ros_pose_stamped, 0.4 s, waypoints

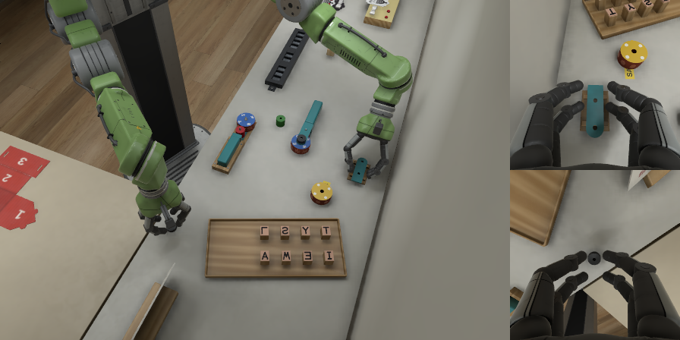R 517 -302 52, 0 0 -100, -23 -97 0, 22, tips 18 -19 146, 18 19 146, -18 19 146, -18 -19 146. L 734 167 36, 27 -60 -75, -91 -42 1, 35, tips 18 25 147, 18 -25 146, -18 -25 147, -18 25 146. Base. Camera 961 -431 874, -41 38 -83, 68 73 0
right_pose: {position: {x: 0.5166, y: -0.3019, z: 0.0523}, orientation: {x: -0.993, y: 0.118, z: -0.001, w: 0.001}}
right_gripper: {position: 0.0222}
right_thumb: {thumb_x: 0.0184, thumb_y: -0.0190, thumb_z: 0.1465}
right_index: {index_x: 0.0184, index_y: 0.0192, index_z: 0.1464}
right_middle: {middle_x: -0.0184, middle_y: 0.0194, middle_z: 0.1465}
right_ring: {ring_x: -0.0184, ring_y: -0.0191, ring_z: 0.1465}
left_pose: {position: {x: 0.7336, y: 0.1671, z: 0.0364}, orientation: {x: 0.789, y: -0.504, z: 0.295, w: 0.192}}
left_gripper: {position: 0.0346}
left_thumb: {thumb_x: 0.0181, thumb_y: 0.0255, thumb_z: 0.1467}
left_index: {index_x: 0.0184, index_y: -0.0251, index_z: 0.1464}
left_middle: {middle_x: -0.0184, middle_y: -0.0247, middle_z: 0.1467}
left_ring: {ring_x: -0.0184, ring_y: 0.0251, ring_z: 0.1461}
base: {forward: 0.0000, left: 0.0000, turn_left: 0.000}

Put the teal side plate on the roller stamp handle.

right_pose: {position: {x: 0.5165, y: -0.3021, z: 0.0524}, orientation: {x: -0.993, y: 0.118, z: -0.001, w: 0.001}}
right_gripper: {position: 0.0224}
right_thumb: {thumb_x: 0.0184, thumb_y: -0.0192, thumb_z: 0.1465}
right_index: {index_x: 0.0184, index_y: 0.0195, index_z: 0.1465}
right_middle: {middle_x: -0.0184, middle_y: 0.0191, middle_z: 0.1466}
right_ring: {ring_x: -0.0184, ring_y: -0.0195, ring_z: 0.1466}
left_pose: {position: {x: 0.7338, y: 0.1676, z: 0.0303}, orientation: {x: 0.789, y: -0.505, z: 0.295, w: 0.188}}
left_gripper: {position: 0.0334}
left_thumb: {thumb_x: 0.0181, thumb_y: 0.0239, thumb_z: 0.1467}
left_index: {index_x: 0.0184, index_y: -0.0242, index_z: 0.1464}
left_middle: {middle_x: -0.0184, middle_y: -0.0233, middle_z: 0.1467}
left_ring: {ring_x: -0.0184, ring_y: 0.0241, ring_z: 0.1470}
base: {forward: -0.0001, left: 0.0002, turn_left: 0.000}
